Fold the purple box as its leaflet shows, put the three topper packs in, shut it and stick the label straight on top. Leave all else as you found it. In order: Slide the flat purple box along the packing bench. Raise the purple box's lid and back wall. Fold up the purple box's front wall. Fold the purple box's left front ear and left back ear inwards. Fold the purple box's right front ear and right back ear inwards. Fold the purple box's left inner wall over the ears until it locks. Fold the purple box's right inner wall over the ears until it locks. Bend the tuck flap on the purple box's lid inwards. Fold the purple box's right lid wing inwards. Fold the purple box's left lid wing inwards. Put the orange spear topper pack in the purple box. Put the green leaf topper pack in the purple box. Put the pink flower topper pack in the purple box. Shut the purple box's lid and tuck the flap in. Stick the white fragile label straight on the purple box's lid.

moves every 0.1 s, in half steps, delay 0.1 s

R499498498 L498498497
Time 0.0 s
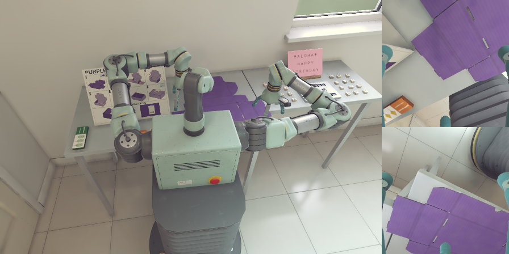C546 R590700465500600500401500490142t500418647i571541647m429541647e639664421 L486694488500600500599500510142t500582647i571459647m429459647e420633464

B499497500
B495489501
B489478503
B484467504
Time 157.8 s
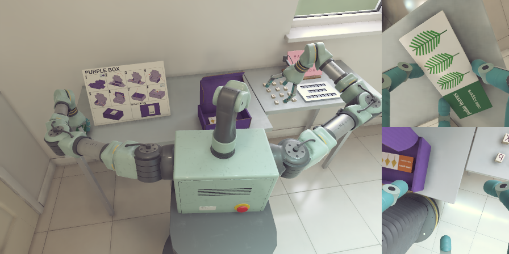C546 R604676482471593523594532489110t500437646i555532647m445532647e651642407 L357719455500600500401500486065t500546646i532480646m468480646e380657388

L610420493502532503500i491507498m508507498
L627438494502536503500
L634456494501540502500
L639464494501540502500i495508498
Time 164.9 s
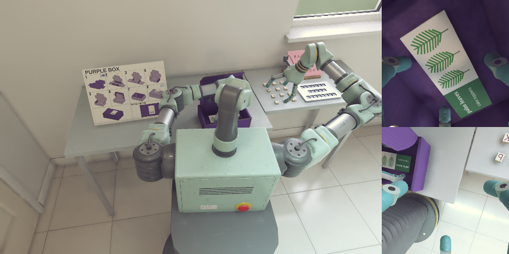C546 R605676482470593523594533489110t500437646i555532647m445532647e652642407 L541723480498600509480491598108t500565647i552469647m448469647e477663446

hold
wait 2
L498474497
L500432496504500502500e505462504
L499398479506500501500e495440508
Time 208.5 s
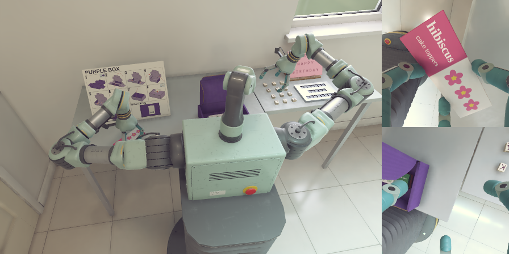C546 R601676500469593521595532497110t500437646i555532647m445532647e653641429 L431709436500600499429500571064t500546647i531480646m469480646e387672389

L635472539506546501500
L635472536506546501500
L636472533507544500500
L638474532508542502500
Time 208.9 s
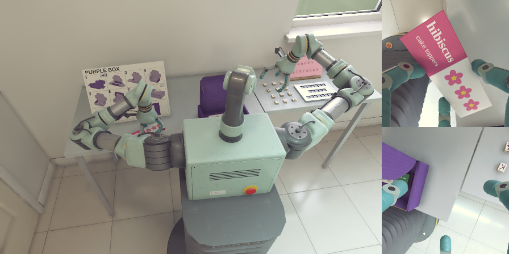C546 R601676500469593521595533497110t500437646i555532647m445532647e654641429 L453705443499600502451497587064t500546647i531480646m469480646e399672414

L637474531508540502500
L637476531508540505500
L616478525507534503500
L574486514504522502500
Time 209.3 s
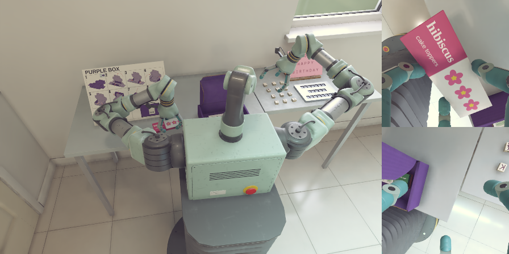C546 R601676500469593521594533497110t500437646i555532647m445532647e654641429 L479700449497600508476492597064t500546647i531480646m469480646e417668435

L531492504
hold
hold
hold
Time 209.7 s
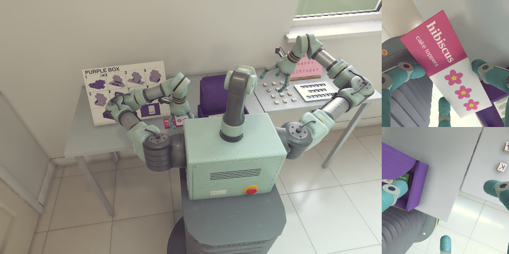C546 R601676500469593521594533497110t500437646i555532647m445532647e654641429 L483700450497600508480491598064t500546647i531480646m469480646e420667438

hold
hold
hold
L496500498
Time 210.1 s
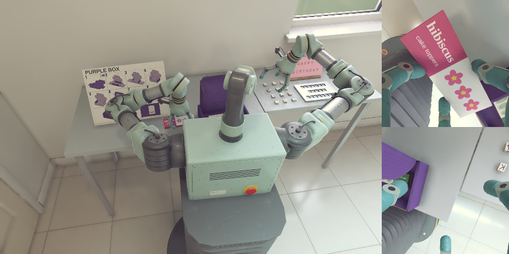C546 R601676500469593521594533497110t500437646i555532647m445532647e654641429 L484700450498600508480491598064t500546647i531480646m469480646e420667438

hold
hold
hold
hold
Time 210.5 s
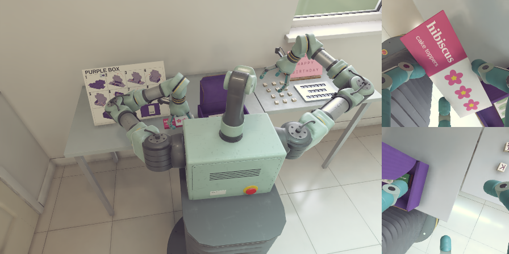C546 R601676500469593521594533497110t500437646i555532647m445532647e654641429 L483700450498600508480491598064t500546647i531480646m469480646e420667437

L539502494503500501500
L580508491506500501500e571492547
L614512493e601480563
L624512501506500501500e607466562
L624508511e610460555
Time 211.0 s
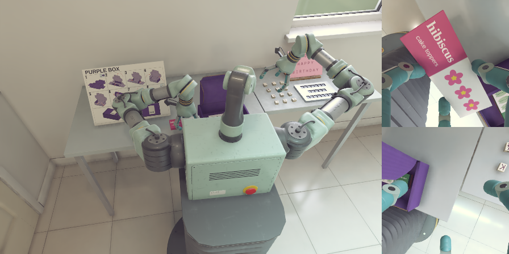C546 R601676500469593521594533497110t500437646i555532647m445532647e654640429 L496702450497599511480489597064t500546647i531480646m469480646e434665446

L620504520e607454547
L617502527e602452539
L616500532e606452531
L615500535e606462524
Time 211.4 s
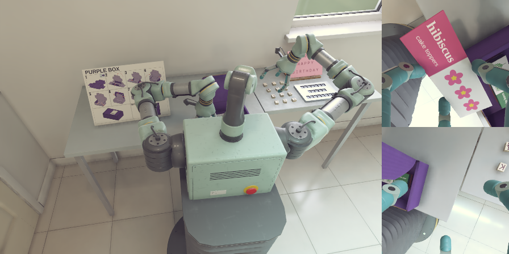C546 R601676500469593521594533497110t500437646i555532647m445532647e654640429 L519703454496599511480488597064t500546647i531480646m469480646e453656454

L614500540
L602502555
L584504572
L555506593
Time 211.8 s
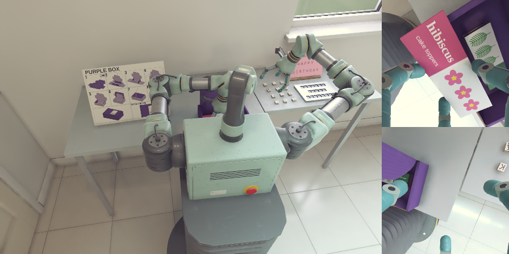C546 R601676500469593521594533497110t500437646i555532647m445532647e654640429 L536704461496599511480488597064t500546647i531480646m469480646e470653456

L530508602
L510504577
L500502540
hold
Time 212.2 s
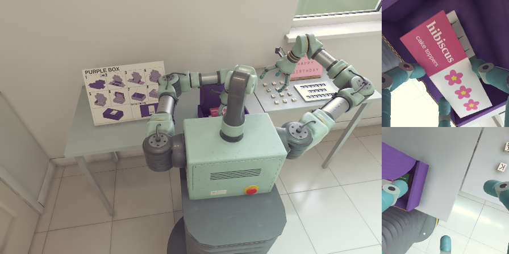C546 R601676500469593521594533497110t500437646i555532647m445532647e654640429 L542705476496599511480489597064t500546647i531480646m469480646e475652456

hold
L498496497
hold
hold
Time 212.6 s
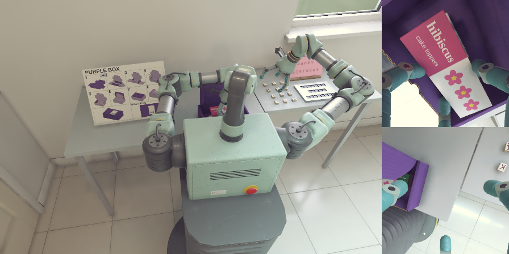C546 R601676500469593521594533497110t500437646i555532647m445532647e654640429 L542705477497599512480488597064t500546647i531480646m469480646e475652456

hold
L498496497
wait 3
L496522505
L494548513497500499500
L494564516
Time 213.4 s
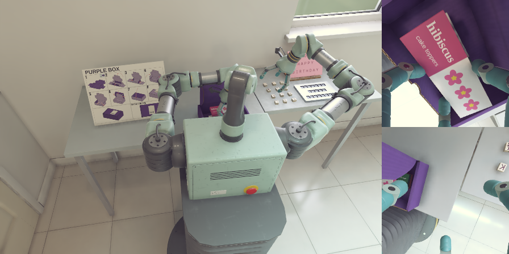C546 R601676500469593521594533497110t500437646i555532647m445532647e654640429 L541708478497599511480488597064t500546647i531480646m469480646e475654456

L494558513496500498500
L497546507
L497538502497500499500
L497524499
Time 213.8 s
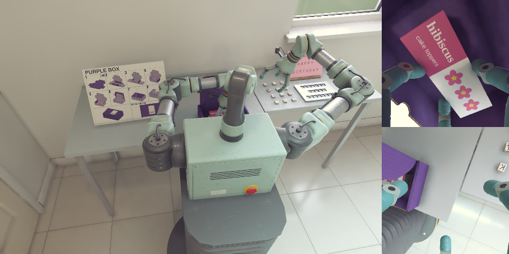C546 R601676500469593521594533497110t500437646i555532647m445532647e654640429 L541717480497600509480490597064t500546647i531480646m469480646e475660455

hold
L498500497
L498498497
hold
Rt500504500i496498500m504497500 Lt500486498i494505498m507505498
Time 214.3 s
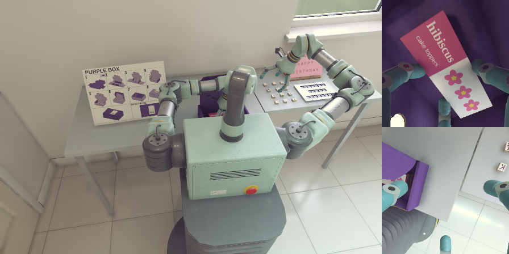C546 R601676500469593521594533497110t500438646i555532647m446532647e654640429 L541719480497600509480491598064t500546647i531480646m469480646e475661455

Rt500512500i490494500m510494500 Lt500493499i500501500m500501500
Ri490494500m510494500 Lt500506501i513494502m487494502
Ri490494500m510494500 Lt500516500i523490501m477490501
Rt500504500i496497500m504497500 Lt500517500i524490500m476490500
Rt500503500i496498500m503498500 Li515493499m485493499
